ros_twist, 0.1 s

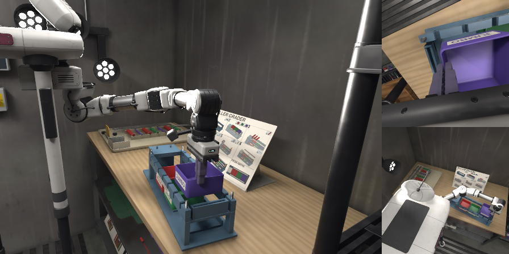R 457 -604 188, -2 1 -100, 16 99 1, 2. Base. Camera 89 -1122 516, 52 81 -27, 85 -53 4

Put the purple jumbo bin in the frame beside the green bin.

twist: {linear: {x: 0.000, y: 0.000, z: -0.055}, angular: {x: -0.01, y: 0.00, z: -0.04}}
gripper: {position: 0.000}
cmd_vel: {linear: {x: 0.000, y: 0.000}, angular: {z: 0.00}}
